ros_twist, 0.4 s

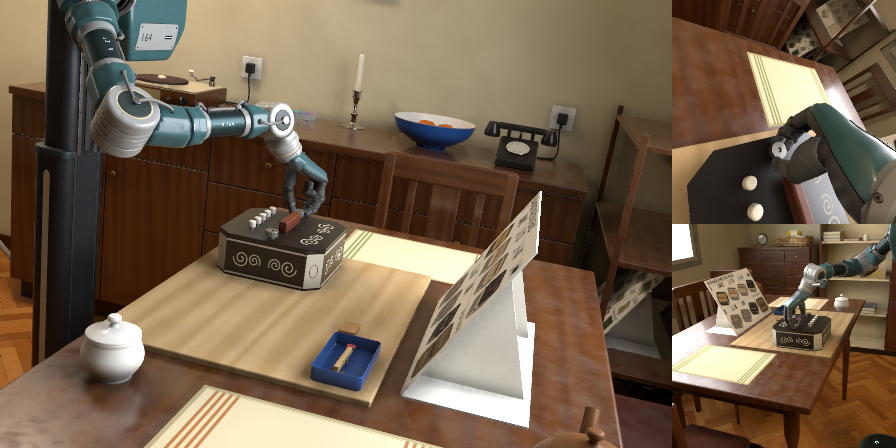R 461 81 876, 0 -1 -100, 57 82 -1, 16, tips 14 29 124, 24 61 126, 6 58 125, -10 42 56, -22 42 51. Base. Camera 1115 -1374 1321, -35 89 -28, 91 40 13

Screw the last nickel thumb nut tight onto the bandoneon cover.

twist: {linear: {x: -0.001, y: -0.004, z: -0.001}, angular: {x: 0.00, y: -0.02, z: -2.13}}
gripper: {position: 0.001}
thumb: {thumb_x: 0.001, thumb_y: -0.007, thumb_z: 0.001}
index: {index_x: 0.000, index_y: 0.003, index_z: 0.000}
middle: {middle_x: 0.000, middle_y: 0.000, middle_z: 0.000}
ring: {ring_x: 0.000, ring_y: 0.000, ring_z: 0.000}
little: {little_x: 0.000, little_y: 0.000, little_z: 0.000}
cmd_vel: {linear: {x: 0.000, y: 0.000}, angular: {z: 0.000}}
